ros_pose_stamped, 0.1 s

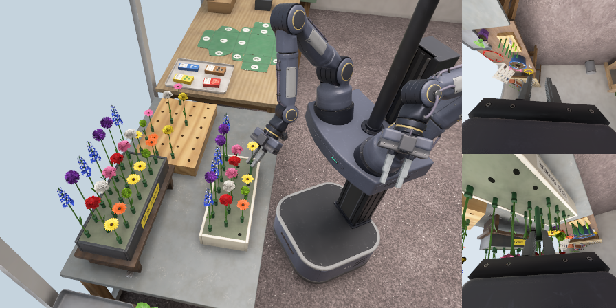R 481 -33 935, 70 26 -67, -35 94 0, 14. L 301 371 1234, 51 51 -69, -71 71 0, 26. Base. Camera 866 693 1914, -25 -61 -75, -93 38 1
right_pose: {position: {x: 0.4810, y: -0.0331, z: 0.9351}, orientation: {x: -0.160, y: 0.899, z: 0.072, w: 0.401}}
right_gripper: {position: 0.0136}
left_pose: {position: {x: 0.3015, y: 0.3709, z: 1.2337}, orientation: {x: -0.350, y: 0.851, z: 0.150, w: 0.362}}
left_gripper: {position: 0.0260}
base: {forward: 0.0000, left: 0.0000, turn_left: 0.000}

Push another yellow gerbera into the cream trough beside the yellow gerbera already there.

right_pose: {position: {x: 0.4870, y: -0.0315, z: 0.8973}, orientation: {x: -0.163, y: 0.899, z: 0.071, w: 0.400}}
right_gripper: {position: 0.0131}
left_pose: {position: {x: 0.3018, y: 0.3706, z: 1.2337}, orientation: {x: -0.351, y: 0.850, z: 0.151, w: 0.362}}
